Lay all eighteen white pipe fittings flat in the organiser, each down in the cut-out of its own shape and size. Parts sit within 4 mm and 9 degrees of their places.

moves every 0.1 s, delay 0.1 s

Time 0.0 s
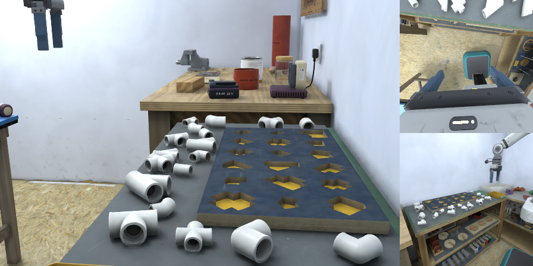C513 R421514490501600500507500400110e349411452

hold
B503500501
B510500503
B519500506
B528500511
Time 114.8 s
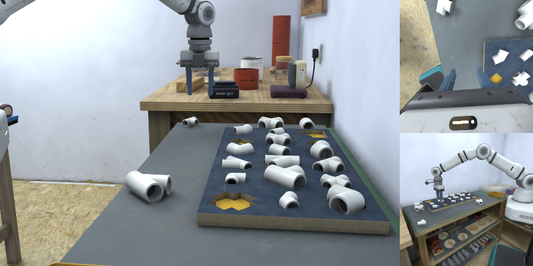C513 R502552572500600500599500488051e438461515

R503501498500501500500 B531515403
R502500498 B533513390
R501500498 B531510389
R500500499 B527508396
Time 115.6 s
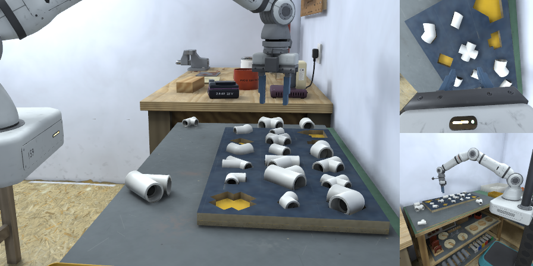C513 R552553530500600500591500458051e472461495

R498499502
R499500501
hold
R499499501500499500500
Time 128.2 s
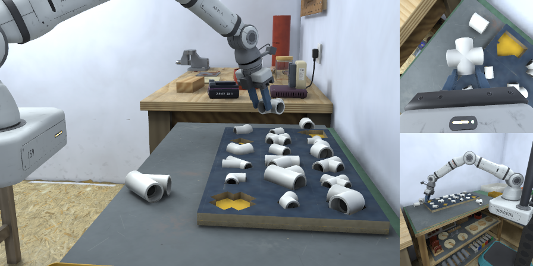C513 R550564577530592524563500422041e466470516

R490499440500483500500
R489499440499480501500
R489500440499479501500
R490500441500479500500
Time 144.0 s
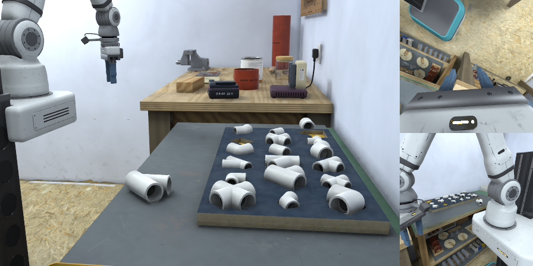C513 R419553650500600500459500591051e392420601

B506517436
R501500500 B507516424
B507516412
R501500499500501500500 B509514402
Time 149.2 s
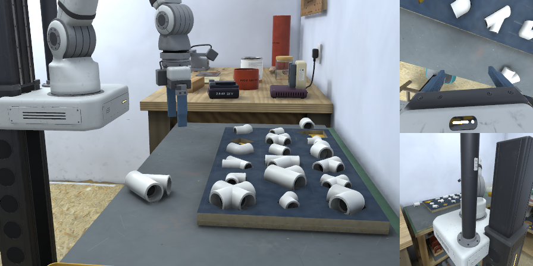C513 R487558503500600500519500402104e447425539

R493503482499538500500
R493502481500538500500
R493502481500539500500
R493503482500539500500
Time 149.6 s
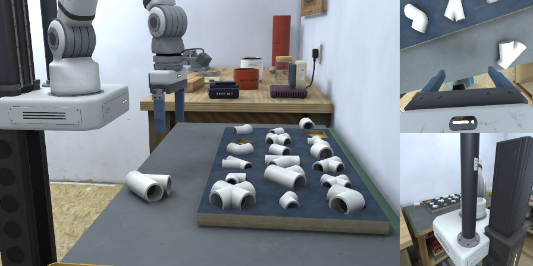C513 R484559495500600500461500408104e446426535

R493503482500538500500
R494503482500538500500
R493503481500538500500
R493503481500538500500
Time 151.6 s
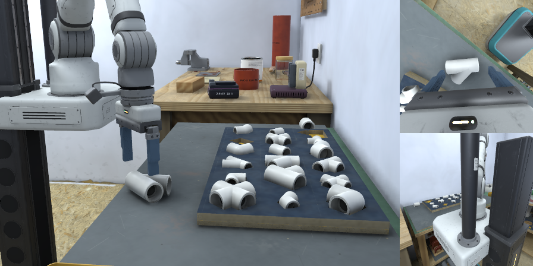C513 R471572460500600499443500582104e443441510

R505514493
R504517494500499500500
R502516498500499500460
R500509500500500500460
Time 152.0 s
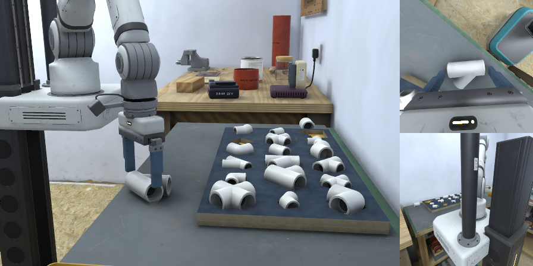C513 R473579458500600500442500582104e446445507

R500503500500500500460
R500500500499500500460
R499500500500500500460
R499500500500500500490
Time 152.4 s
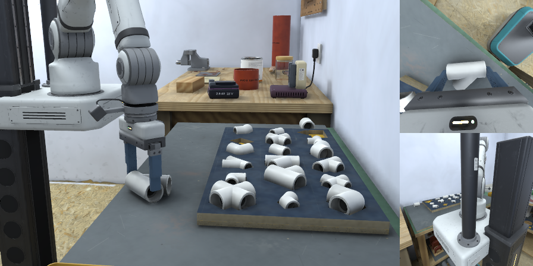C513 R473580458500600499442500582090e446447506

R499497500500500500490
R500483500500500500490
R502467502
R511458510500498500500
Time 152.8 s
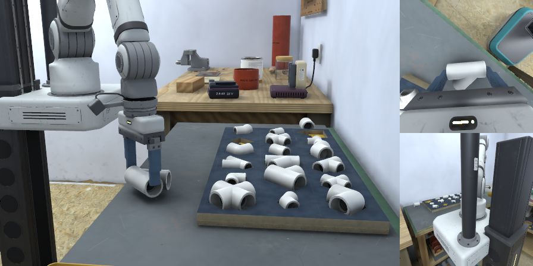C513 R473575458500600499442500582090e445445507

R522459519500496500500
R534474530500490500500
R542491538500484500500
R546500541501476500500
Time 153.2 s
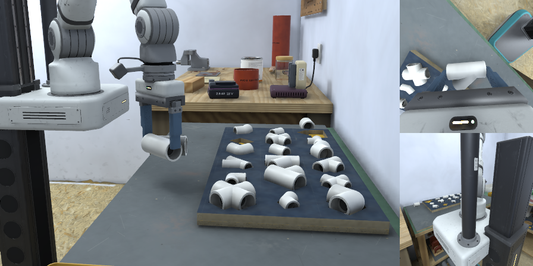C513 R484561468500600499434501575090e446436519

R547500541501471500500
R546499542501468500500
R546499542500466499500
R546500541500466499500
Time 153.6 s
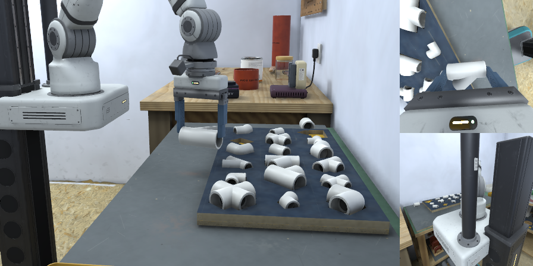C513 R505561486499600499408500539090e456436528

R546500541501466500500
R546500542501466500500
R546501542501466500500
R545500542501466500500
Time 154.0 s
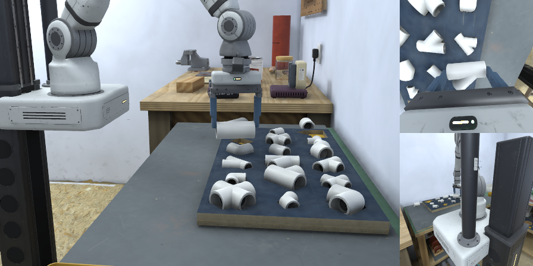C513 R525562505499600499401499487090e467438537

R546500541500466499500
R546500541500466499500
R545500541501467500500
R546500541501467500500
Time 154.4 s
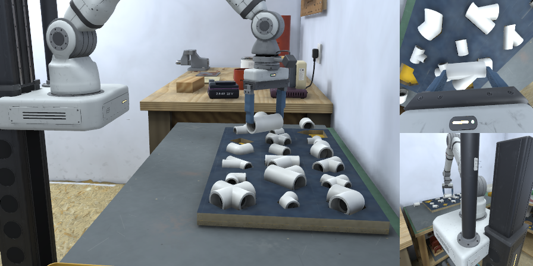C513 R545562523499600499420499440090e477443546

R546500541500466499500
R546500542500467499500
R546500542500469499500
R546500541500473500500
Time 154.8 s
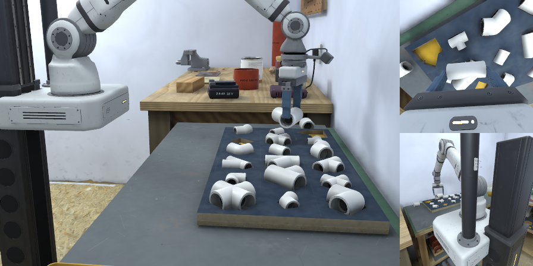C513 R566562541500600499460499409090e488453556

R545501540500479500500
R540507537501487499500
R533514531501493499500
R519521517
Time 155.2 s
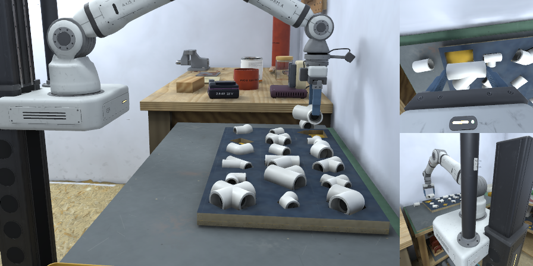C513 R585564557500600499486499401090e498468565

R506523505
R500514500
hold
R500500500
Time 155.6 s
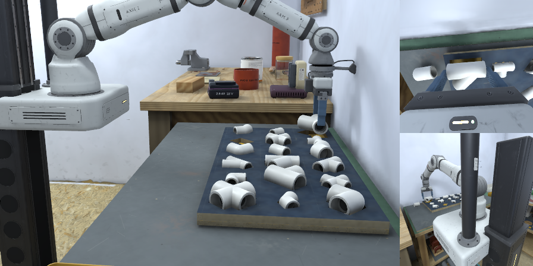C513 R588571560500600500487500401090e502477567

hold
hold
R499500500
R499502500
R499504500
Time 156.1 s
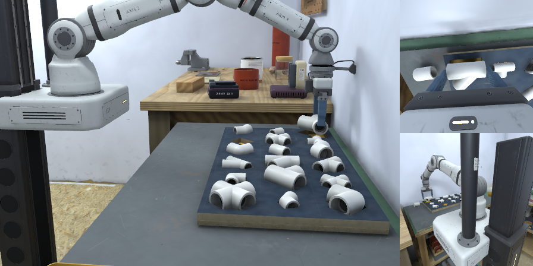C513 R588572560500600500487500401090e502478567

R500506500
R500507500
R499507500
R499507500
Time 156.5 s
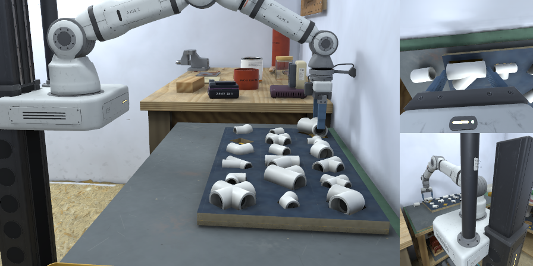C513 R588574560500600500487500401090e503479567

R500506500
hold
R500500500
hold
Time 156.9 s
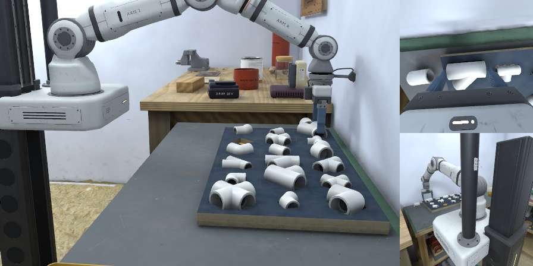C513 R588577560500600500487500401090e503480567

hold
R500500500500500500510
hold
hold
hold
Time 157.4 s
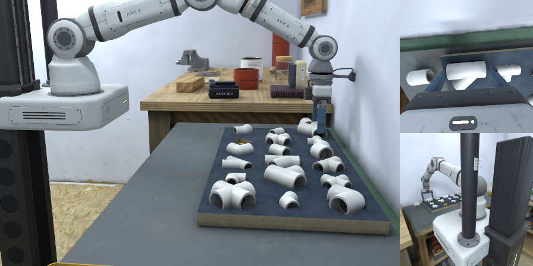C513 R588577560500600499487500401099e503481567

R500497501
R500486502
R500475507500500500467
R499478528500498500500
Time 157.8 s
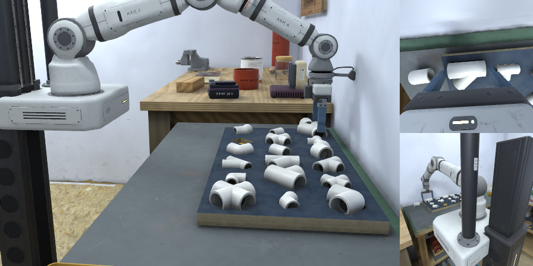C513 R588575561500600500487500401100e503479567

R498490550500496500500
R499498559500495500500
R499501556500494500500
R499507544
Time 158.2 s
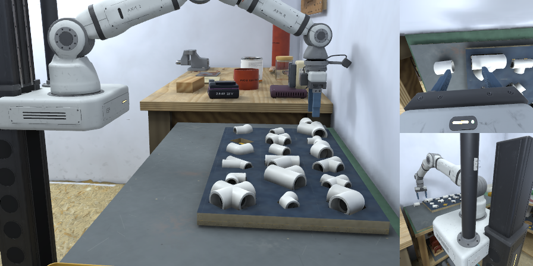C513 R588569579500600499492499400069e502475576

R499512531500498500500
R500509516
hold
hold
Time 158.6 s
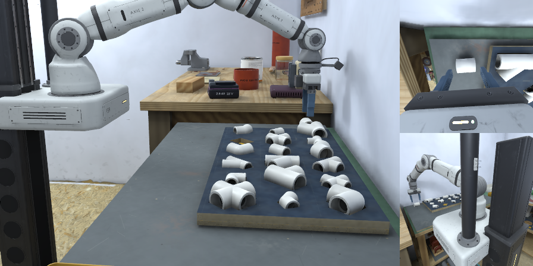C513 R588572593500600499496499400067e502478584

hold
R500510500
R499518500
R499519499
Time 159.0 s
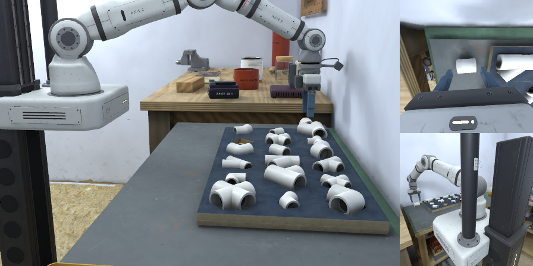C513 R588574593500600499496499400067e503479584

R500513499500500500460
R500507500500500500460
R500502500500500500460
R499499500500500500460
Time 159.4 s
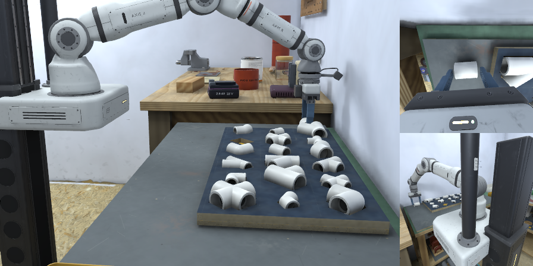C513 R588580593500600499496499400060e504483584

R499499500500500500460
R500499500500500500490
R500497500500500500490
R500485500500500500490
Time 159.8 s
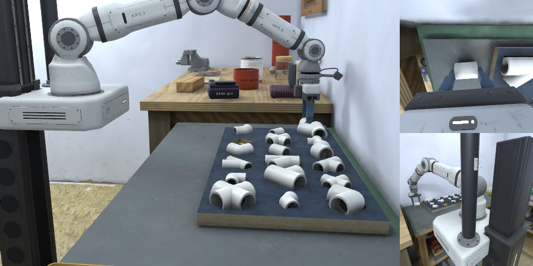C513 R588580593500600499496499400052e504483584

R499470499
R491460492500499500500
R482459484500497500500
R471473473500492500500
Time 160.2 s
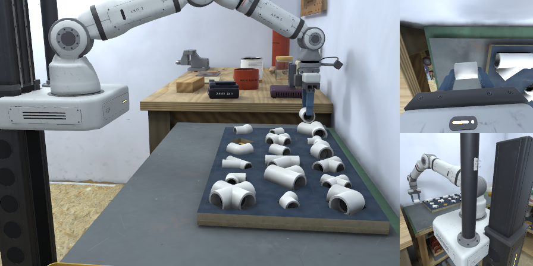C513 R586569592500600499497499400052e501474583

R462489465500487500500
R458498461500484501500
R457499461500483501500
R457499461500482500500
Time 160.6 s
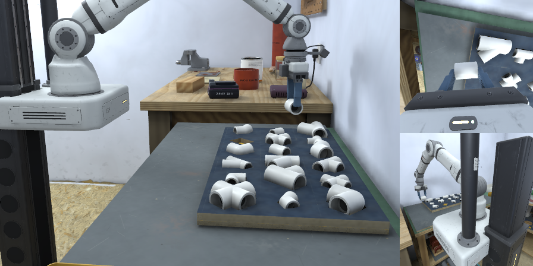C513 R571562578501600500515500401052e491455576

R457499460499482500500
R458499460499482501500
R458499461500483501500
R458499461500483501500
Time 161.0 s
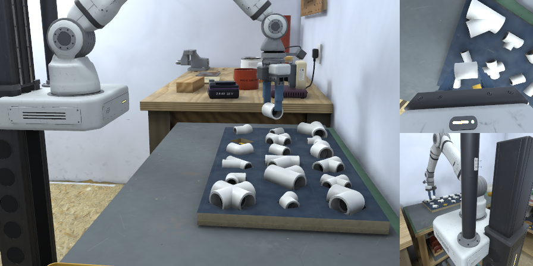C513 R552562561501600500541499409052e482443567

R458501462500484500500
R464508467499489500500
R472515474499495501500
R484521485500498501500
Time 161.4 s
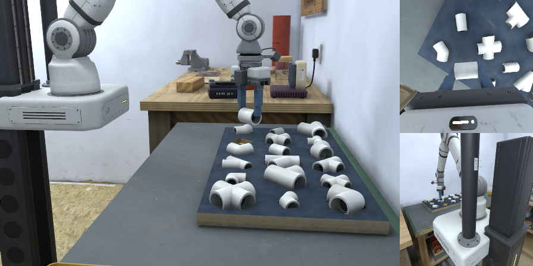C513 R534563545501600500560499420052e473436559

R494522495
R499513500
R500504501
hold
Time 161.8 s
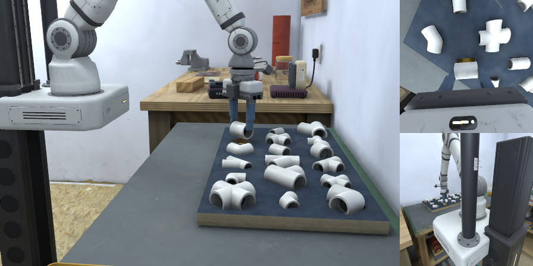C513 R530571541500600500562500421052e476439555

hold
hold
hold
R501501500
R501503499
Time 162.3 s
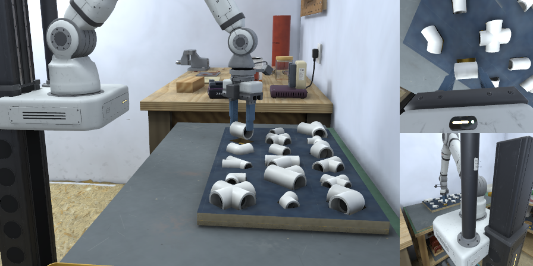C513 R530572541500600500562500421052e476439555

R500505499
R500506500
R500507500
R500508500
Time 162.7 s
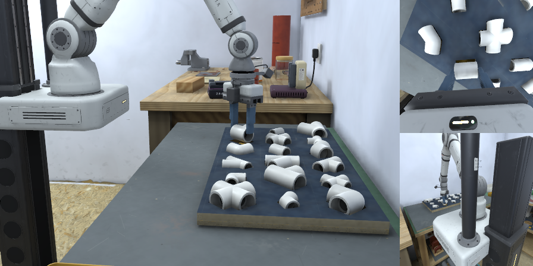C513 R530574541500600500561500421052e477441555

R500508500
R500507500
hold
hold
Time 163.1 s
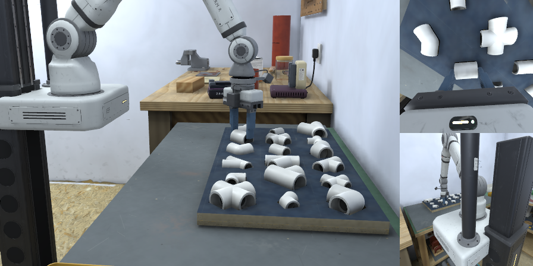C513 R530577541500600500561500421052e479443555

hold
R499500500500500500510
hold
R500500500
hold
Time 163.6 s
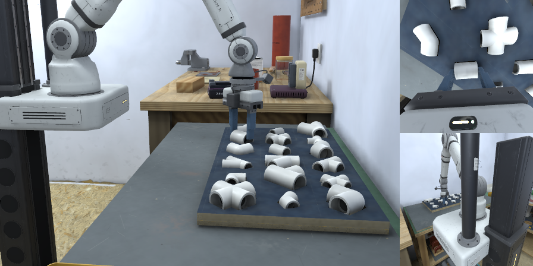C513 R530577541500600500562500421060e479443554

R500493500
R500479500
R496465501
R489455503
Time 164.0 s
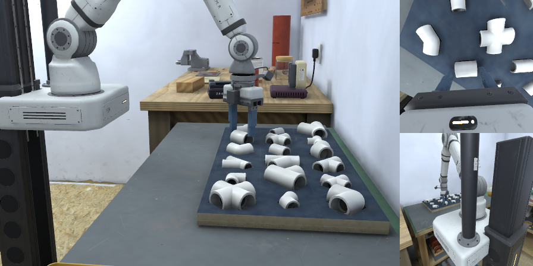C513 R530573541500600500562500421062e477440555

R478456506
R465467509
R461479509
R467487508
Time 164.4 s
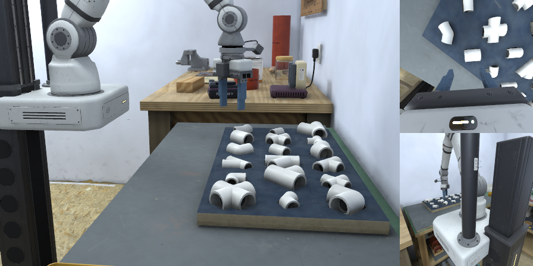C513 R521556543500600500561500421062e462428559

R478493505
R490497502
hold
hold
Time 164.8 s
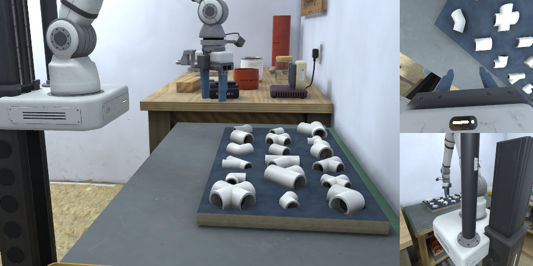C513 R511552546500600500561500421062e454422561

hold
hold
hold
hold
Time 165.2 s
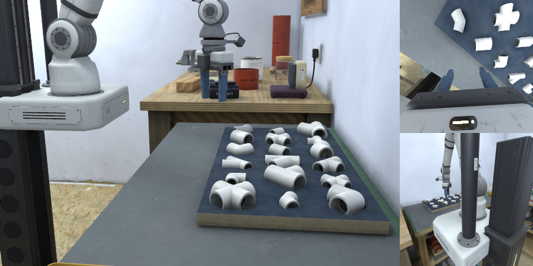C513 R511552546500600500561500421062e454422561

hold
hold
hold
hold
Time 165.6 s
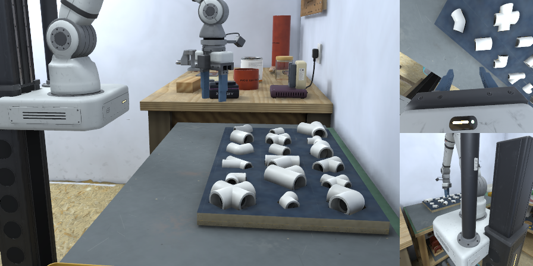C513 R511552546500600500561500421062e454422561

done
